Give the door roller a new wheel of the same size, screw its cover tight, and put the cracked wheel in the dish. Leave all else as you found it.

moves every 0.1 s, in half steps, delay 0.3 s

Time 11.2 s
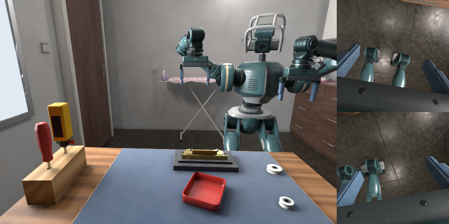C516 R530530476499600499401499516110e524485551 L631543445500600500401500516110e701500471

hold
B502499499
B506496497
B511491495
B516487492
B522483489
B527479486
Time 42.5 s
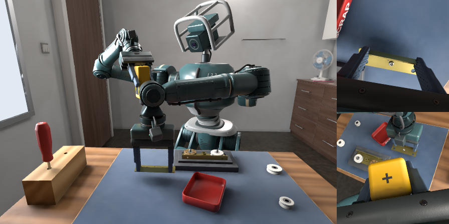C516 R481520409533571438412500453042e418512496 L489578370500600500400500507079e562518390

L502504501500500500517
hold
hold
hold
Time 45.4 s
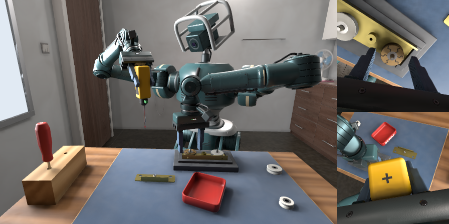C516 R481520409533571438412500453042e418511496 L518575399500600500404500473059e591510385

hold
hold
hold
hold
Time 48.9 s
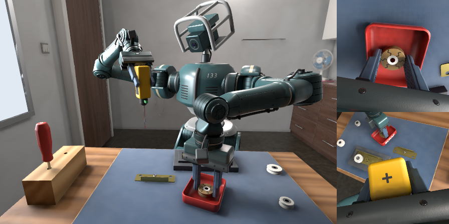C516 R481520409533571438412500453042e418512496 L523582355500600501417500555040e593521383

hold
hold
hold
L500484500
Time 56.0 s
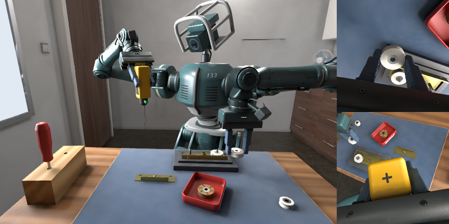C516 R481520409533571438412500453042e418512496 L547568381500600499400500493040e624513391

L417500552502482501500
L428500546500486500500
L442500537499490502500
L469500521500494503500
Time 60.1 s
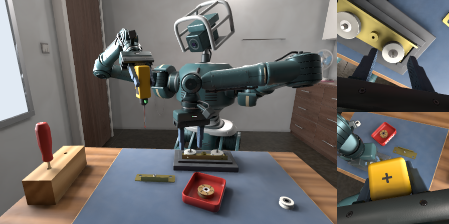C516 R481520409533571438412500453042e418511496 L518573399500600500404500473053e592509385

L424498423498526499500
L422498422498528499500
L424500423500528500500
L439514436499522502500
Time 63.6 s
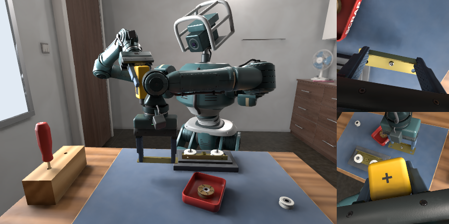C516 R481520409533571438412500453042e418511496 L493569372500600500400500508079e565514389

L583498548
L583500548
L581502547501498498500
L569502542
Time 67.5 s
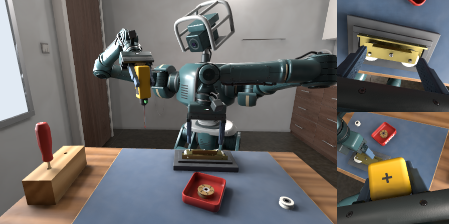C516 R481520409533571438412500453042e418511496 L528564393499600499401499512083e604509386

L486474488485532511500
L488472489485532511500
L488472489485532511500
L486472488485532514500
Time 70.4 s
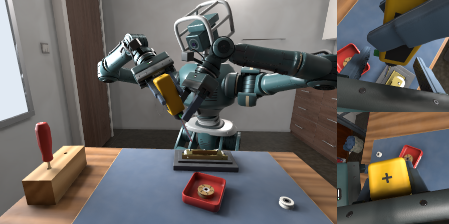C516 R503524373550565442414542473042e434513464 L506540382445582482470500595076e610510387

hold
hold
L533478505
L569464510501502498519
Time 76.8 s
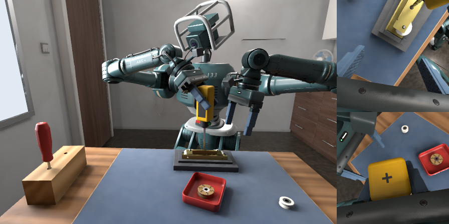C516 R533535392556570457439500420042e441513456 L554556396483598496476500597096e638517398

hold
hold
R498514496
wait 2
R498506499
R498500499
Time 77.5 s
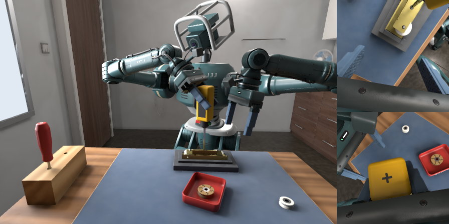C516 R533535392557570457440500420042e441514456 L554556396483598496476500597096e638517398

R500498500502496501500
R502498501502488501500
R500496503
R499492502
R499484502
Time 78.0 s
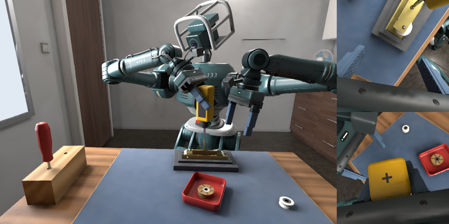C516 R533535392557570458440500420042e442514456 L554556396483598496476500597096e638517398

R500476500
R500482500
hold
hold
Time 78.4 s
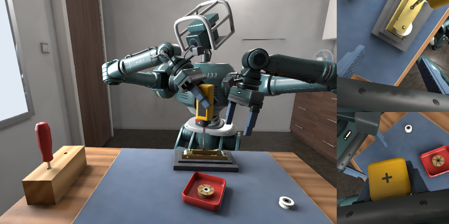C516 R533534392558571461444501417042e442514455 L554556396483598496476500597096e638517398

hold
hold
R493464499500504500500
R483432498500510500500e504460511
R466444494500520500500e490460523
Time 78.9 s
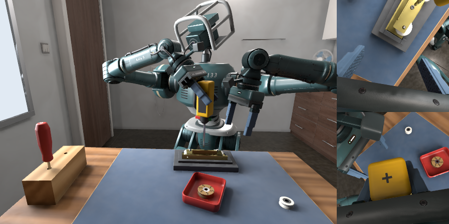C516 R533531392558571461444501417042e442513455 L554556396483598496476500597096e638517398

R448474489500532500500
R438492489500538500500
R438498491499538502500
R438502491499536502500
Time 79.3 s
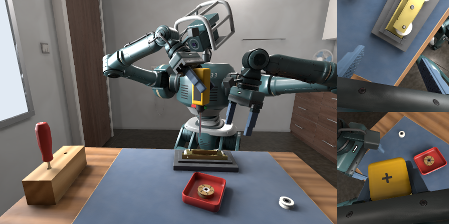C516 R528521391554571454435501424042e442507458 L554556396483598496476500597096e638517398

R438500491500536500500
R438500491502538501500
R438500491502538501500
R440500493502536501500e490484523
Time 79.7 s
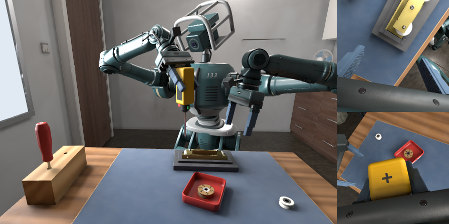C516 R514521388538571440416500446042e437504465 L554556396483598496476500597096e638517398

R437500493500536500500e493482523
R437500493500538500500
R437500493500538500500
R439500494502536501500
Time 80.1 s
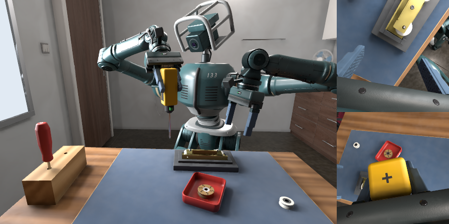C516 R501521386520571432404500472042e434501470 L554556396483598496476500597096e638517398

R439500494502536501500
R439498494500538500500
R437500496499538502500
R436498497499538502500
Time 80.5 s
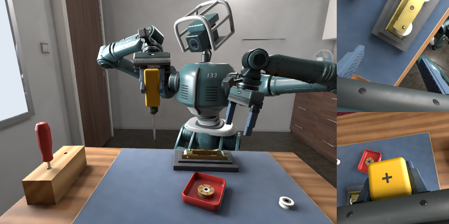C516 R487521385500571430400500500042e433498474 L554556396483598496476500597096e638517398

R439500497502536501500e505486504
R440500498502536501500
R440500498500538500500
R439500497500538500500
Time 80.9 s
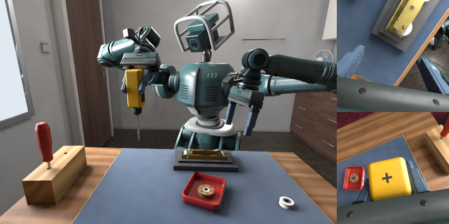C516 R473521384480571432404500529042e433497475 L554556396483598496476500597096e638517398

R439498497500536500500
R440498498500536500500
R440498498502538501500
R440500498500538503500e513494488
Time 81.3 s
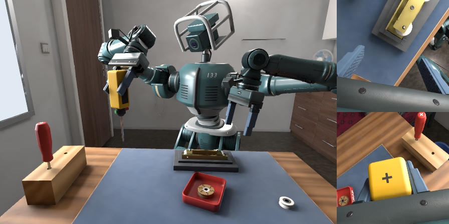C516 R459522383462571441416500554042e434495474 L554556396483598496476500597096e638517398

R442500500499536502500e512494489
R441498501500536500500e512498486
R441498501500536500500e514498483
R443500501500536500500
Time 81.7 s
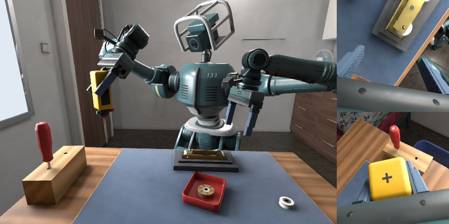C516 R446522382446571454435500576042e437494472 L554556396483598496476500597096e638517398

R443498501500538500500
R443500501502538501500
R443500501500536503500
R443500501499536502500
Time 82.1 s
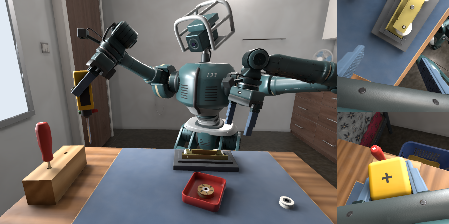C516 R433522383436571471459500591042e439494468 L554556396483598496476500597096e638517398

R446500501500536500500
R460514500500526500500
R476528500499516502500
R489520501499508502500
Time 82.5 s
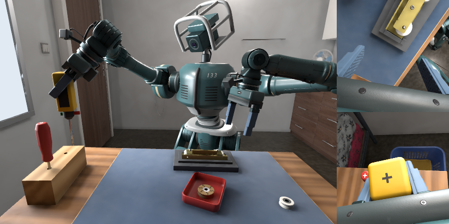C516 R421522383430571488483500599042e444496462 L554556396483598496476500597096e638517398

hold
hold
hold
hold
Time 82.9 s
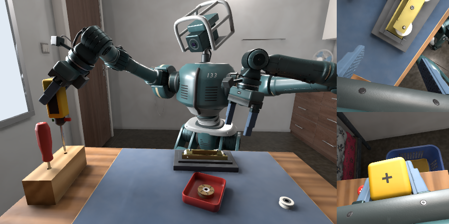C516 R415527383429571498498500600042e446500458 L554556396483598496476500597096e638517398

R499506504501502498500
R496512507
R498518506
R500518503
R502510501
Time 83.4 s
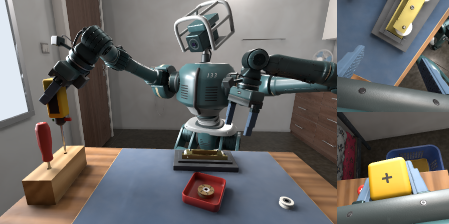C516 R415527383429571498498500600042e446500458 L554556396483598496476500597096e638517398

hold
hold
hold
hold
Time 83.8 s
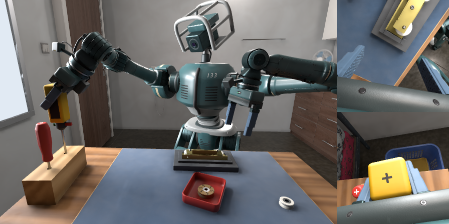C516 R414531384430571498498500600042e444501459 L554556396483598496476500597096e638517398

R502520501e498502499
R502542501e494508500
R499550502
R500546503503500500500
R500538503
R500528503
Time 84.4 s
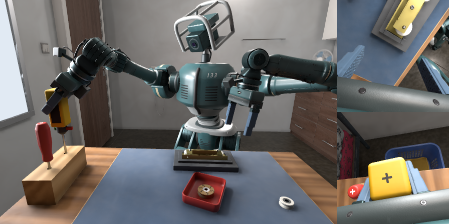C516 R415535384429571498498501600042e444502459 L554556396483598496476500597096e638517398

R500514503
hold
hold
R502502501503500500526
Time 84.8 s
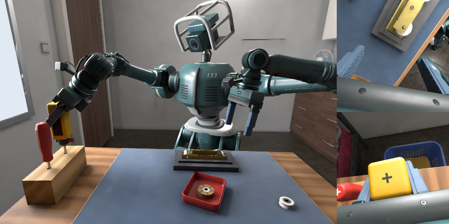C516 R414544384429571498498501600042e442506459 L554556396483598496476500597096e638517398

hold
hold
hold
hold
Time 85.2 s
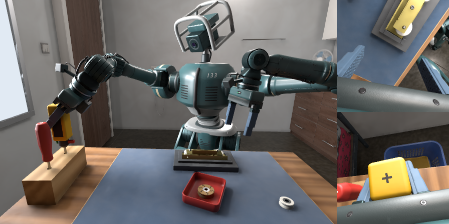C516 R414544384429571498498501600046e442506459 L554556396483598496476500597096e638517398

hold
R514496502
R538488502
R562480499
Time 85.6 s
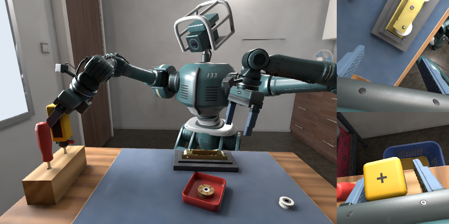C516 R415545384430571499498500600068e442506459 L554556396483598496476500597096e638517398

R575476499
R574478501
R561482503e523482489
R541488501
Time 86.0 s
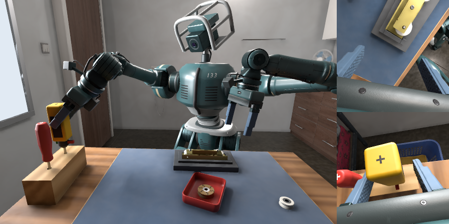C516 R422542384430571499498500600068e444505458 L554556396483598496476500597096e638517398

hold
hold
hold
hold
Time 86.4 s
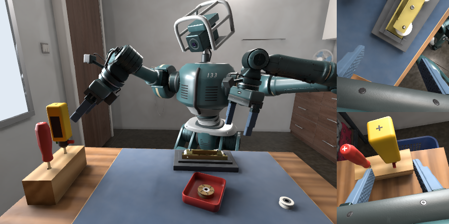C516 R435538384429571499498500600068e448502455 L554556396483598496476500597096e638517398

hold
hold
R500500500
hold
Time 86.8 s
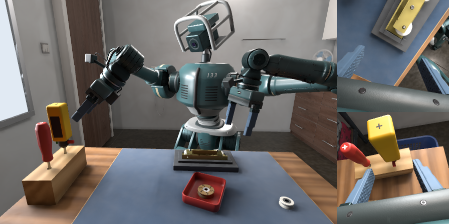C516 R436538384430571499498500600068e448502455 L554556396483598496476500597096e638517398

hold
hold
hold
hold
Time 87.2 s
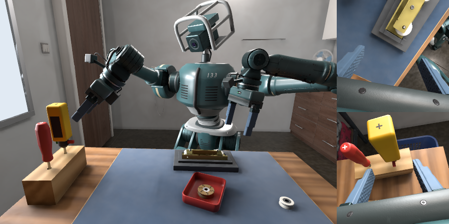C516 R436538384430571499498500600068e448502455 L554556396483598496476500597096e638517398

hold
hold
hold
hold
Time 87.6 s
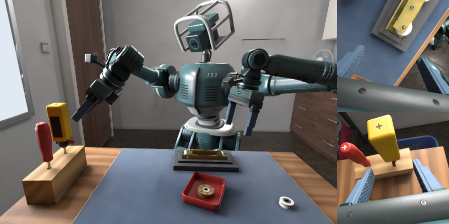C516 R436538384430571499498500600068e448502455 L554556396483598496476500597096e638517398

done
